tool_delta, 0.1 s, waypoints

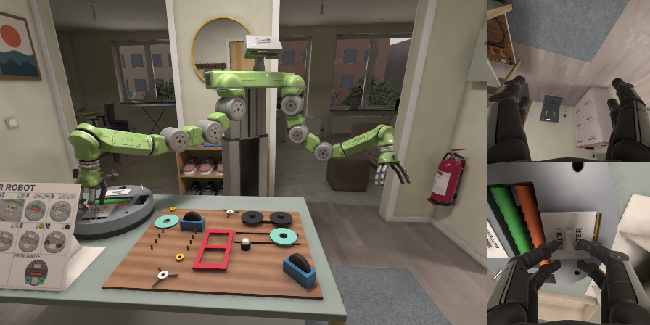R -548 404 767, -17 98 7, 9 9 -99, 26, tips 18 -21 147, 18 21 147, -18 21 146, -18 -21 147. L 732 472 1090, 9 90 -43, 98 0 20, 126, tips 18 74 147, 18 -74 147, -18 -74 147, -18 74 147. Base. Camera 506, 0 31 95, 100 1 0

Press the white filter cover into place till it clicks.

R502501511499500500500t500500500i500500500m500500500r500500500 L500500500500500500500 B500500500
